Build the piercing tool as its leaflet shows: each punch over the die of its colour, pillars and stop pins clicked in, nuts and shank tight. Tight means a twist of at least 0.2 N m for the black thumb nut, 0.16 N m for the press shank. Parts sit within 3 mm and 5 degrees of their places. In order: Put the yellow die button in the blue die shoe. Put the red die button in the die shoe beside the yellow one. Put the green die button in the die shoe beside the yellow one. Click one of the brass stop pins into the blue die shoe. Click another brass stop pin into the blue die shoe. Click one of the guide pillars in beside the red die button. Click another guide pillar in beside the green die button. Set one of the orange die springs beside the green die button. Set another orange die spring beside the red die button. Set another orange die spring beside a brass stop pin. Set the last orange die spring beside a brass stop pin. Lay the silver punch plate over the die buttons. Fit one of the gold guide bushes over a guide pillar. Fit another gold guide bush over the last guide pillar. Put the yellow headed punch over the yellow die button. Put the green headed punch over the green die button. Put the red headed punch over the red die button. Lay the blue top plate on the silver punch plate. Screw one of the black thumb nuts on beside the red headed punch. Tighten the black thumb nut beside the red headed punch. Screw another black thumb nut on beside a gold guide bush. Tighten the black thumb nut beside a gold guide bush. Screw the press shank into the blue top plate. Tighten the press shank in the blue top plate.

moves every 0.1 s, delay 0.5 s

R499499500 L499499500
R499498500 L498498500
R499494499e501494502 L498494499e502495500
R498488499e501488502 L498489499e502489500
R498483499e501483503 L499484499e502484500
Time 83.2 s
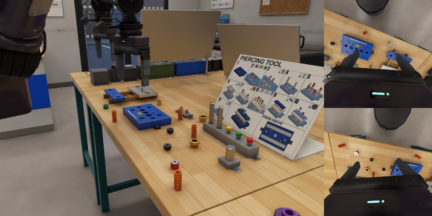C519 R477550432500600500434500575110e464468358 L440545519500600500434500575110e365473520

R498479500e500480503 L498479500e503482500
R499475500e499478503 L499474500e503479498
R499475500e499478503 L499476500e502479498
R499478500e500479503 L498479500e502480499
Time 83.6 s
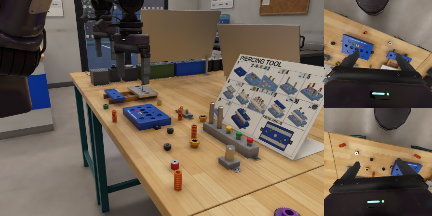C519 R477546432500600500434500575110e464466358 L440542519500600500434500575110e365471520

R499480500e501480503 L498480500e502481500
R498480499e501480503 L499479500e503481500
R498479499e501479502 L499479499e503481500
R499478500e501479503 L499479499e502480499
